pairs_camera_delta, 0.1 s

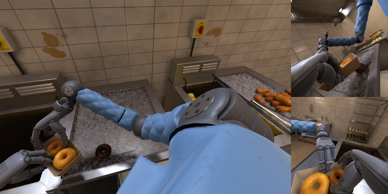R -352 179 489, 8 97 23, -98 11 -15, 65, tips 17 7 123, 27 86 125, 6 90 124, -13 40 67. L -350 237 457, 38 32 87, -44 89 -14, 0, tips 17 -39 124, 24 -54 125, 6 -55 125, -14 -43 56. Camera 611, 0 -78 -63

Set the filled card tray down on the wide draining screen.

R: position x=+2 y=-21 z=-15 rotation rx=+0.5 ry=-1.4 rz=+0.1 grip=-6 thumb thumb_x=+0 thumb_y=+5 thumb_z=+0 index index_x=+0 index_y=-5 index_z=+0 middle middle_x=+0 middle_y=-5 middle_z=+0 ring ring_x=+0 ring_y=+0 ring_z=+0 | L: position x=+0 y=+0 z=+0 rotation rx=+0.1 ry=+0.0 rz=+0.0 thumb thumb_x=+1 thumb_y=-11 thumb_z=-4 index index_x=-1 index_y=+9 index_z=-3 middle middle_x=+0 middle_y=+3 middle_z=-2 ring ring_x=+0 ring_y=+0 ring_z=+0
